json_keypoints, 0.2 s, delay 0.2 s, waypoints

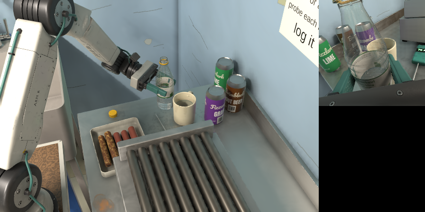R 740 281 99, 70 -69 -20, -70 -71 -1, 58. Camera 499 -582 846, 17 71 -68, 96 -27 -4
{"arm": {"points": [656.7, 363.7, 122.8, 767.7, 308.7, 98.8, 712.6, 253.3, 98.2]}}

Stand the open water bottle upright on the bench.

{"arm": {"points": [656.6, 363.4, 115.8, 765.8, 306.7, 92.0, 714.6, 255.0, 91.3]}}
